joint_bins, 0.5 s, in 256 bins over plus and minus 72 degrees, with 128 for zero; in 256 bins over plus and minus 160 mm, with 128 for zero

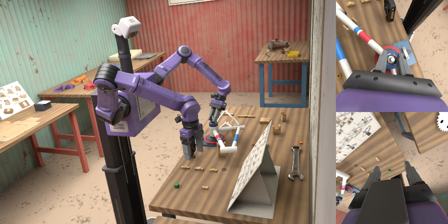R joints 155 34 15 111 -27 -68 70, 470 -280 282, 0 0 -100, -39 -92 0, 69. L joints 143 60 0 102 -9 -77 74, 377 359 157, -29 -50 -82, -86 51 0, 29. Torso joints 827. Base. Camera 889 -1399 933, -39 85 -35, 92 37 -13

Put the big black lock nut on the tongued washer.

128 128 128 128 128 128 128 188 110 115 145 121 126 110 107 1 128 128 128 128
